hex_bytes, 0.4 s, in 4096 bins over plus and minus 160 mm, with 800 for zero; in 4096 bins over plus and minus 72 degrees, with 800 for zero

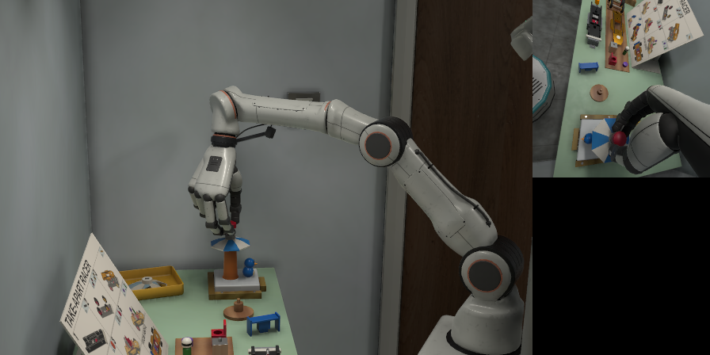R -83 648 1928, 17 94 29, -42 34 -84, 23, tips 21 44 176, 34 88 178, 9 89 178, -14 57 92, -30 56 83. Camera 1581, 0 26 96, 100 -1 0

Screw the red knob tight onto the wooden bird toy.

7FF802808806950B87F547FF8437F07FF7E27FC8017D97F680180C7CB80880D7D9
